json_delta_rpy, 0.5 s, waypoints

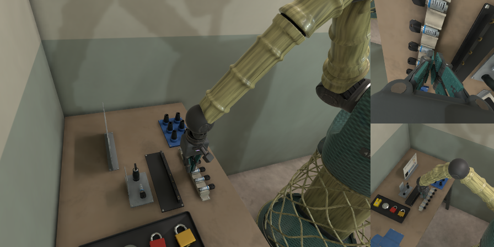R 672 -373 54, -4 -13 -99, 96 -28 -1, 6. Base. Camera 1059 39 676, -51 -60 -61, -80 59 9

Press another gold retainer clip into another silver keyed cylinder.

{"arm": {"position": {"x": 11.4, "y": -4.9, "z": 15.5}, "rotation": {"roll": -0.5, "pitch": -0.6, "yaw": 0.5}, "grip": 0.07}, "base": {"forward": 0.4, "left": 0.0, "turn_left": 0.0}}
